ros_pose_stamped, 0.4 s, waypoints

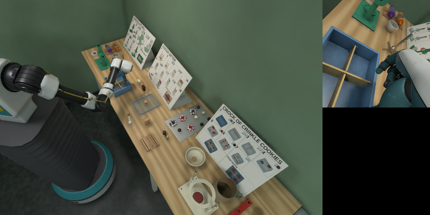R 505 -377 105, 4 3 -100, 84 54 6, 45, tips 15 5 125, 15 88 126, 6 44 75, -10 40 66, -21 39 60. Base. Camera -461 -803 1072, 60 8 -80, 14 -99 0
pose: {position: {x: 0.5051, y: -0.3774, z: 0.1052}, orientation: {x: 0.479, y: 0.878, z: 0.026, w: 0.011}}
gripper: {position: 0.0451}
thumb: {thumb_x: 0.0151, thumb_y: 0.0055, thumb_z: 0.1250}
index: {index_x: 0.0153, index_y: 0.0876, index_z: 0.1256}
middle: {middle_x: 0.0060, middle_y: 0.0435, middle_z: 0.0747}
ring: {ring_x: -0.0096, ring_y: 0.0402, ring_z: 0.0661}
little: {little_x: -0.0209, little_y: 0.0387, little_z: 0.0598}
base: {forward: 0.0000, left: 0.0000, turn_left: 0.000}

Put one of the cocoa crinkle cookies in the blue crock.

pose: {position: {x: 0.4864, y: -0.4391, z: 0.1049}, orientation: {x: 0.609, y: 0.793, z: 0.025, w: 0.017}}
gripper: {position: 0.0361}
thumb: {thumb_x: 0.0152, thumb_y: 0.0135, thumb_z: 0.1245}
index: {index_x: 0.0153, index_y: 0.0785, index_z: 0.1251}
middle: {middle_x: 0.0060, middle_y: 0.0436, middle_z: 0.0728}
ring: {ring_x: -0.0097, ring_y: 0.0409, ring_z: 0.0657}
little: {little_x: -0.0210, little_y: 0.0393, little_z: 0.0585}
base: {forward: 0.0001, left: 0.0000, turn_left: 0.001}
